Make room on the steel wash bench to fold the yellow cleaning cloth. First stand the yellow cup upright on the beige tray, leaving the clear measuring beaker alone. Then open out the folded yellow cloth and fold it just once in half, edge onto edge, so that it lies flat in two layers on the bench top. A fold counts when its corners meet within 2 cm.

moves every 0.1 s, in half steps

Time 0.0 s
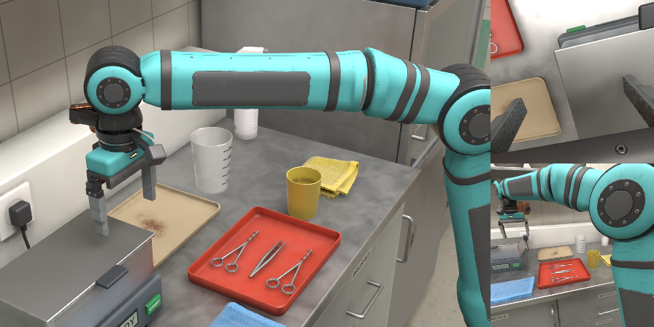C530 R456661486500600500449500414110

R504496501
R514496510
R529496522
R552496545
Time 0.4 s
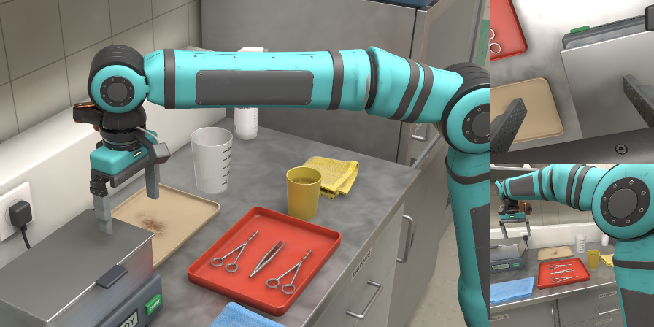C530 R458661487500600500449500414110

R576494564
R593494580
R603494589
R605498594
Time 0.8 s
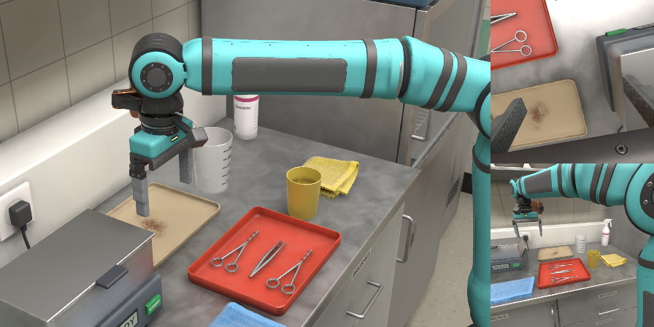C530 R472660500500600500449500414110

R607502597
R607508597
R604510598
R602514597
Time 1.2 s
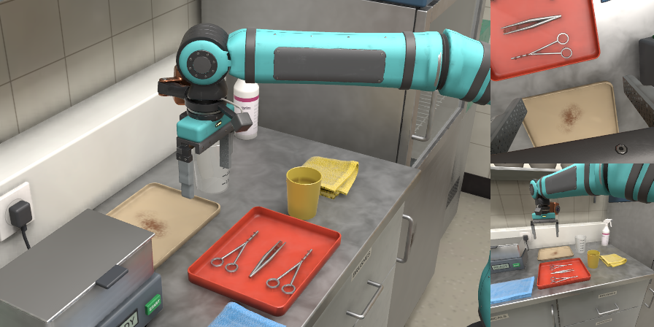C530 R489662516500600499449500414110

R602516599
R602518597
R602518597
R602518599
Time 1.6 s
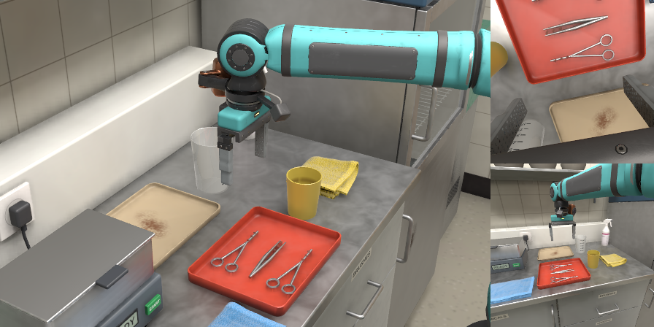C530 R505665533500600499449499414110

R602518599
R602518599
R602518599
R595522593
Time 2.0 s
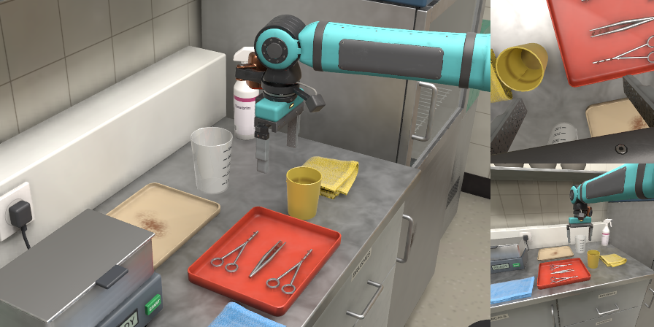C530 R521669549500600499449499414110

R587532585
R571542568
R555548552
R535538532
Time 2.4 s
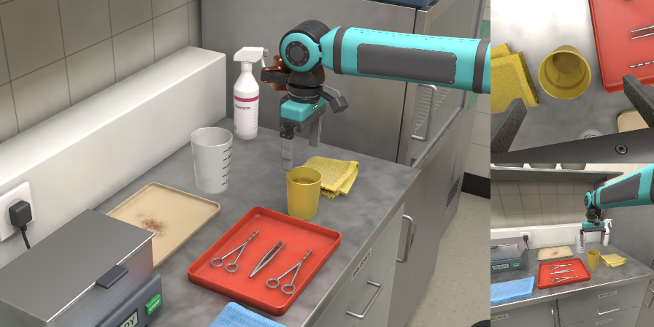C530 R533676561500600499449499414110

R521524516
hold
hold
hold
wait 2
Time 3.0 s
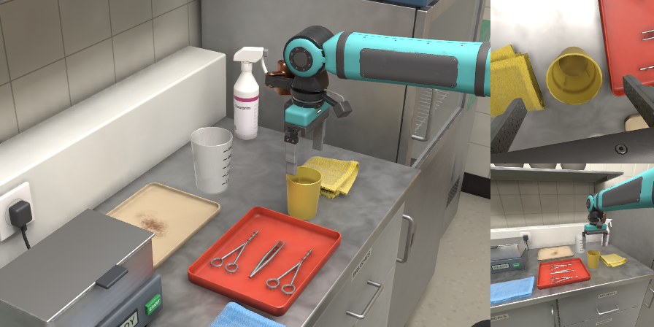C530 R534678562500600500449500414110

hold
R502496499
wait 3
R501500498500500500490
R501518498
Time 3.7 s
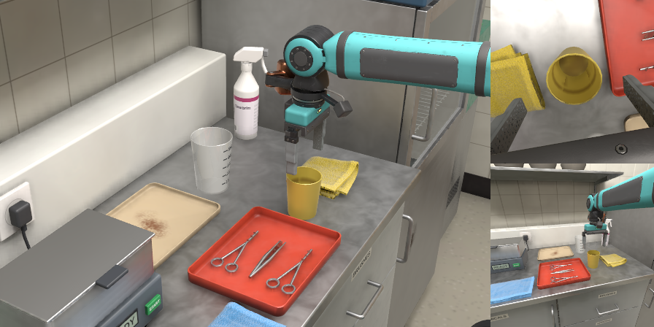C530 R534678562500600500449500414106

R501542496
R503568495
R503584495
R503584495
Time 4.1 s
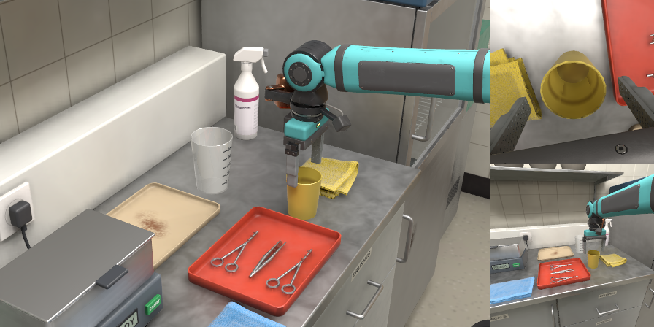C530 R534687561500600500449500414100

R503574495
R501548496
hold
R502506499
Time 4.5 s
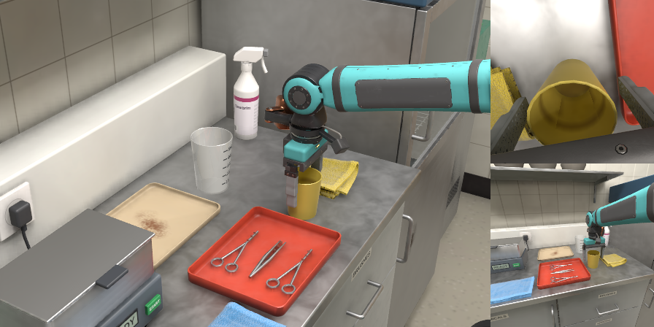C530 R534697561500600500449500414100

R502498499
hold
hold
R501498498500500500497
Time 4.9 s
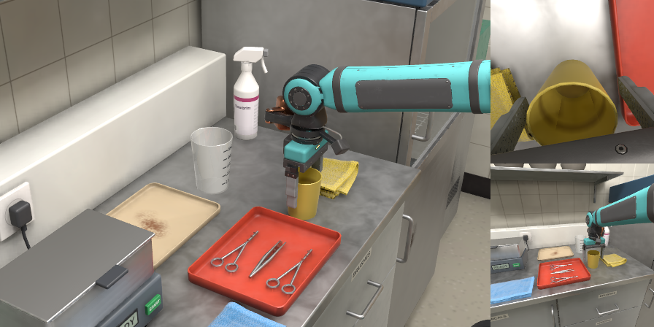C530 R535697561500600500449500414100

hold
R501498498500500500497
hold
R502498501499500502497
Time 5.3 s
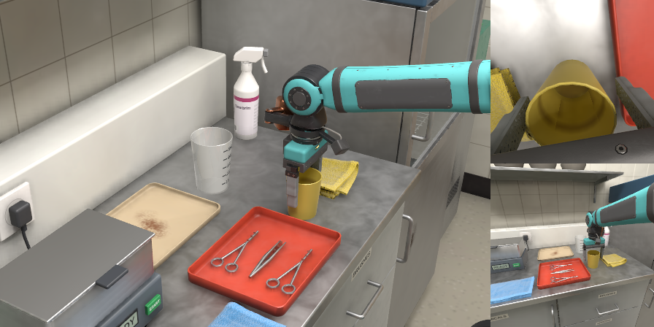C530 R534697561500600500449500414094

hold
R502498501500500500497
hold
R501498498500500500497
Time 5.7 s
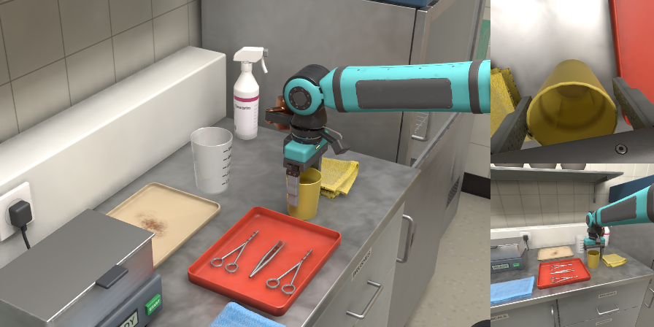C530 R534697561500600500449500414088

hold
R502498499500500500497
hold
R502498501500500500497
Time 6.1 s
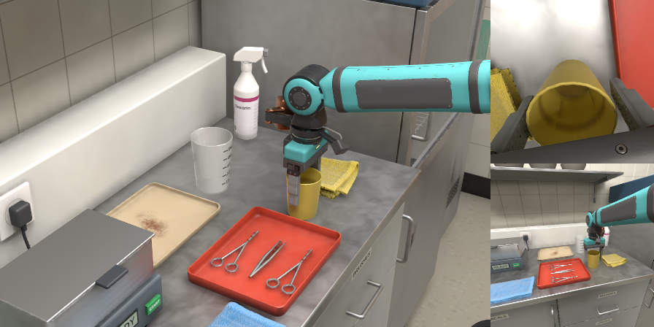C530 R534697561500600500449500414082

hold
R502498499500500500497
hold
R502498499500500500497
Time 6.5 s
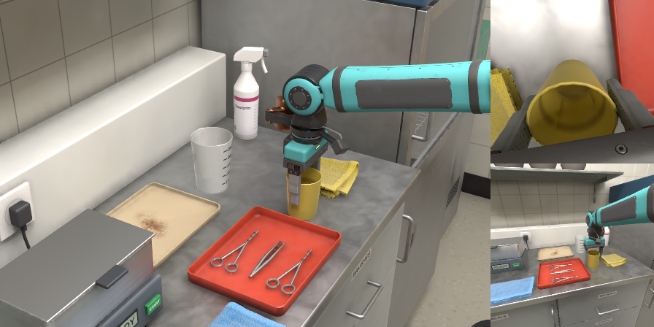C530 R535697561500600500449500414076

hold
R501498498500500500497
hold
R501498498500500500497
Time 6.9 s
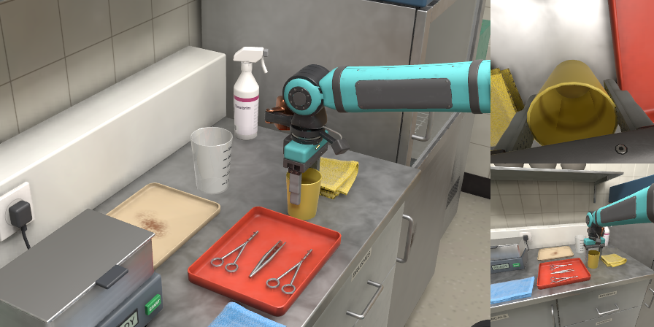C530 R534697561500600500449500414070

hold
R502486501
R502464501
R490440497502500501497
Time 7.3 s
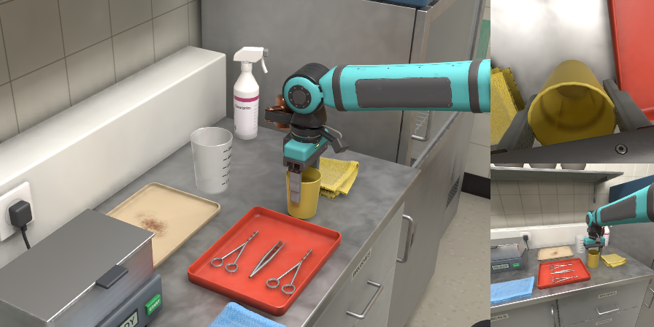C530 R534695561500600500449500414069

R471420492
R440424486
R406448479
R381476473
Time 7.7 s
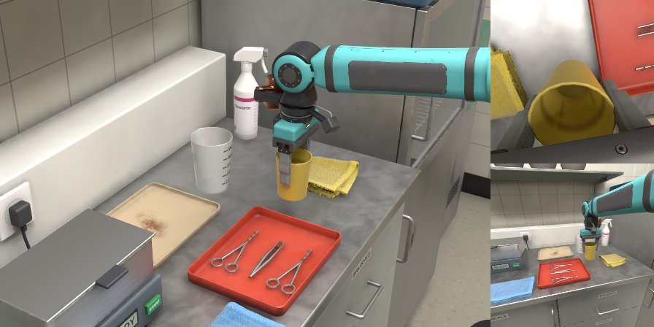C530 R527684559500600501449501414068

R366494469
R362498468
R362498468
R362500468
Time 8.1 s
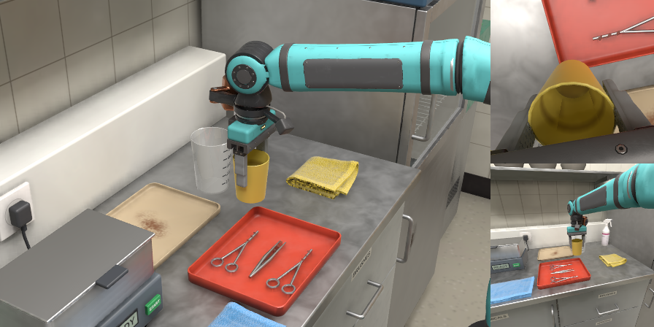C530 R504683554501600501449501414068

R362500468
R364500468
R363498470
R363498470
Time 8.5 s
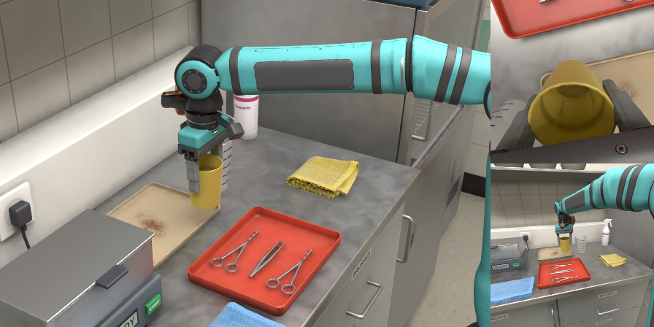C530 R481683548501600501449501414068

R365498470
R383512473
R412534479
R447552488
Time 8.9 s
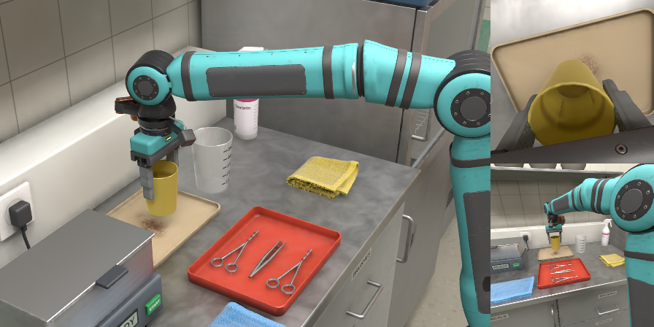C530 R461685544501600501449501414068

R477556494
R492550498
R500538500
R502526501499500502500
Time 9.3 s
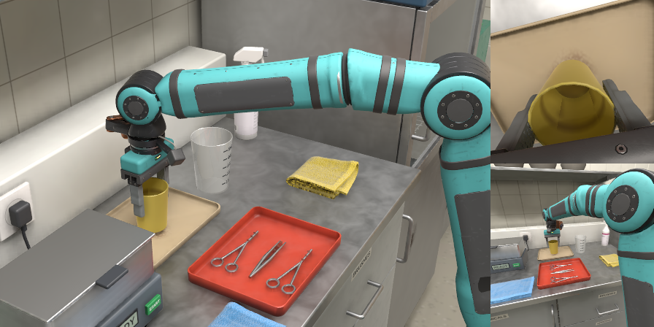C530 R457694543500600500449501414068

hold
R504504501499500502533
hold
hold
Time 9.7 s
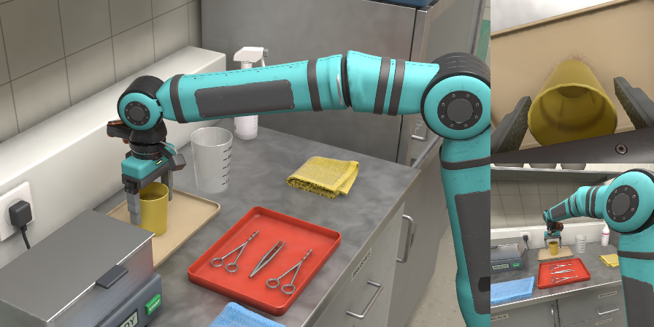C530 R457696543500600500449500414100

R502496501
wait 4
R504496501
hold
hold
R516482494
R531464485
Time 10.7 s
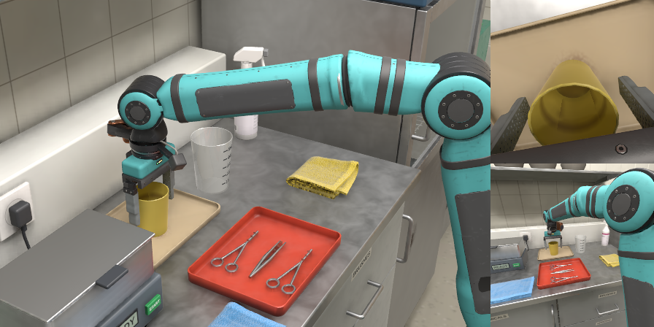C530 R458696543500600500449500414101

R553440473
R572424469
R594424481
R609430502
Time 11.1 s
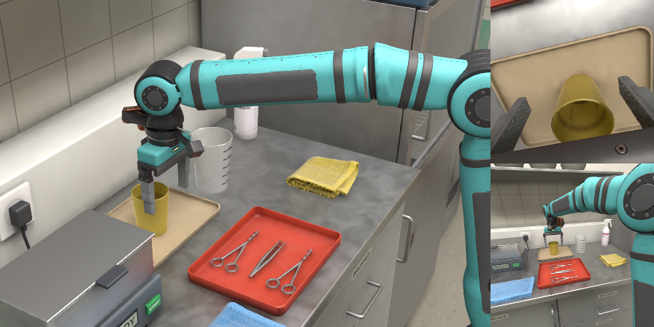C530 R468685539499600500449500414101

R620448530
R624464549
R624476564
R625484568501500498497
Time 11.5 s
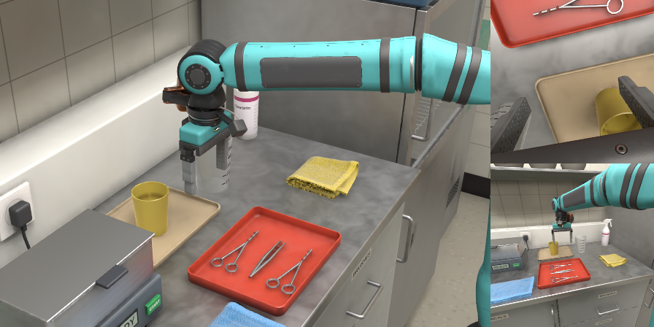C530 R487679545499600500449500414101

R624488570
R624494570501500498497
R622500572
R621506573500500500497
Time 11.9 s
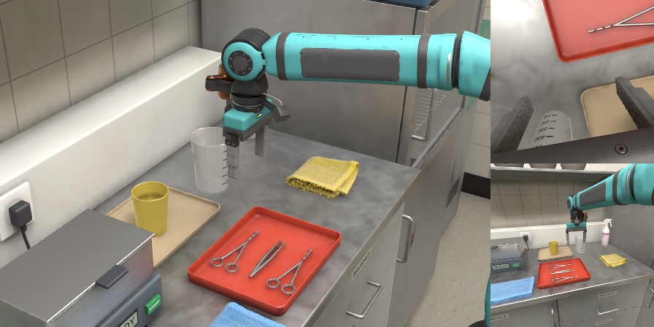C530 R507677557500600499449499414095

R619512575
R619516575502500501497
R619520575
R619522575502500499497
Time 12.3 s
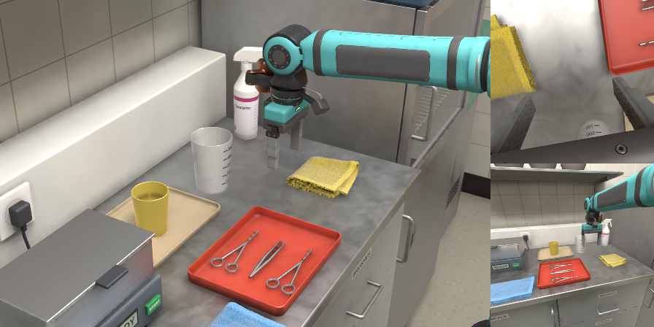C530 R526680570499600499449499414089

R619522575
R618522577501500498497
R618522577
R614524576502500499497
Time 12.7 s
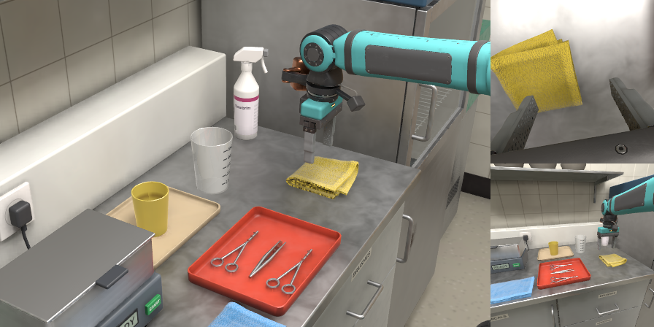C530 R545684582499600499449499414083

R601534570
R586544566502500499497
R562550556
R542550546501500498497
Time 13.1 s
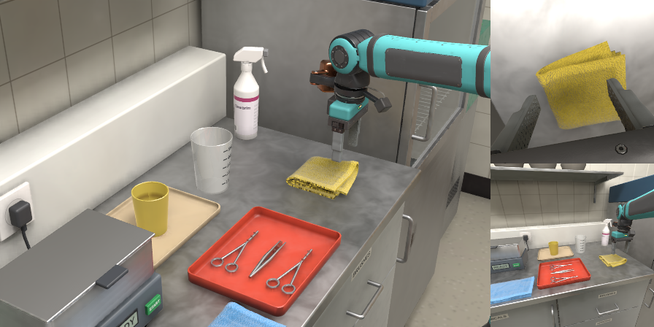C530 R560691593499600499449499414077

R524534527
R513518514502500499497
hold
R502500501502500501497
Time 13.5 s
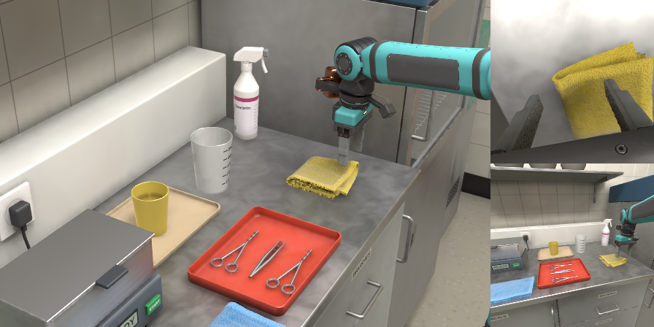C530 R563695597500600500449500414071

hold
R501498498500500500497
hold
R501500498
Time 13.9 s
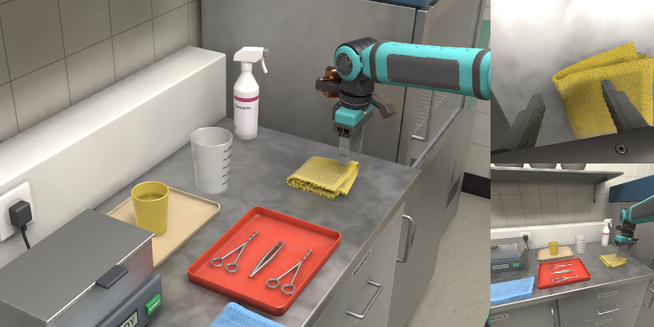C530 R563695597500600500449500414065

R499514498
R497530495
R498538493
R500536494
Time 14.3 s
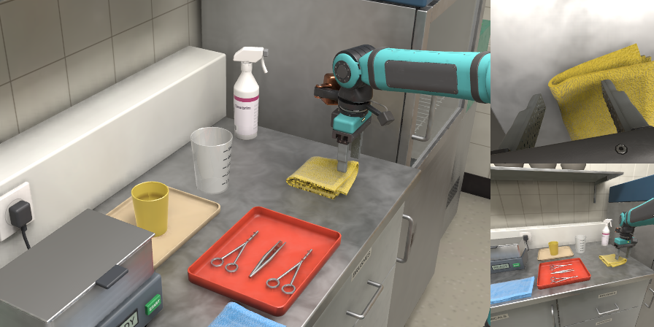C530 R563700597500600500449500414065

R501528496
R501522498
R501514498
hold
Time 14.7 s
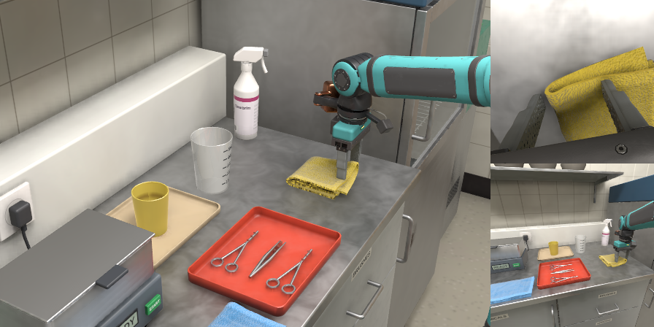C530 R563704596500600500449500414065

hold
R501498498500500500497
hold
R500498500500500500497
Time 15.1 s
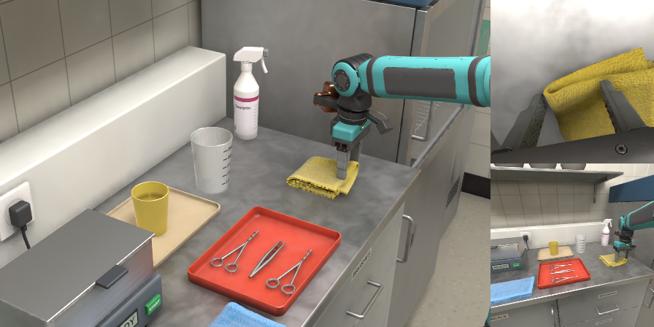C530 R562704596500600500449500414059

hold
R502498499500500500497
R502498499
R502498499500500500497
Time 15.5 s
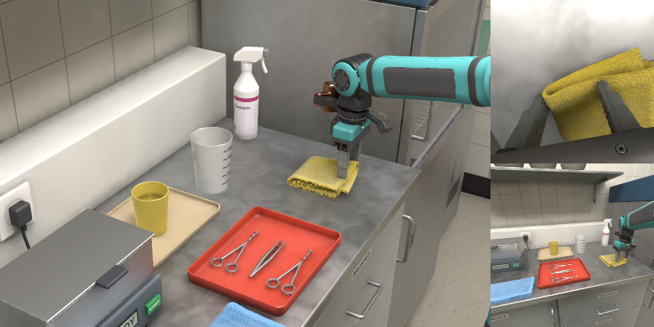C530 R563704596500600500449500414053

hold
R501498498500500500497
hold
R501498498500500500497
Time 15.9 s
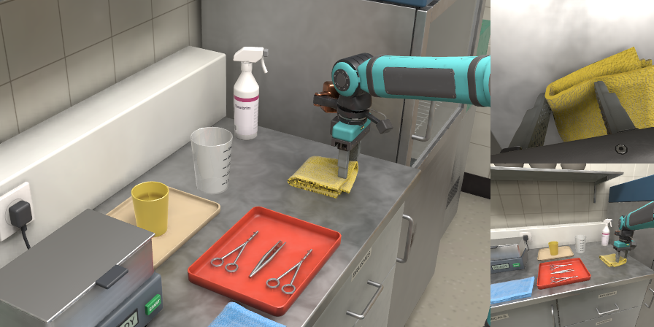C530 R562704596500600500449500414047

hold
R502498501500500500497
hold
R502498499502500501497
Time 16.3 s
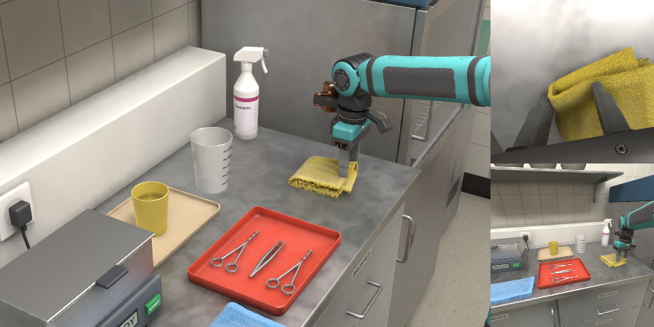C530 R562704596500600499449500414041

hold
R501498498500500500497
hold
R500498500500500500497
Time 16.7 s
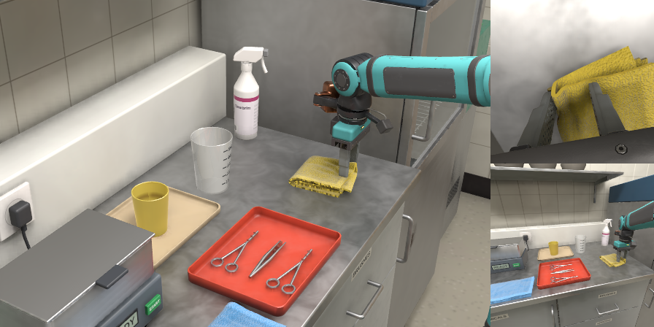C530 R562704596500600499449500414035

hold
R502498499500500500497
hold
R501500498500500500497
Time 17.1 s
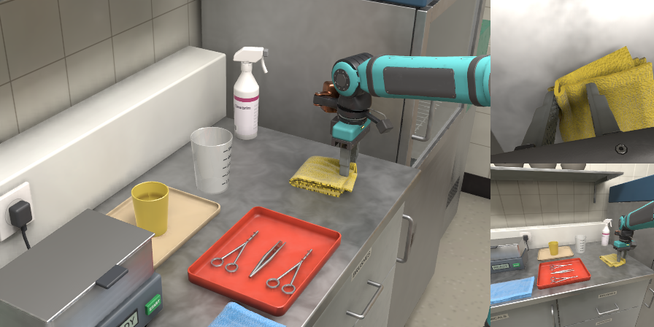C530 R562704596500600499449500414029

hold
R501498498502500501497
hold
R502498499500500500497
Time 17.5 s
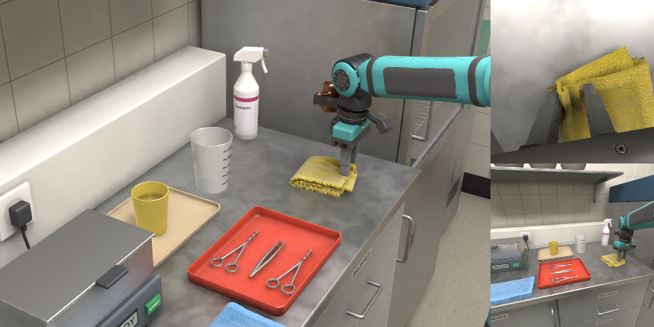C530 R562704596500600500449500414024

hold
R502498499500500500497
hold
R501498498500500500497
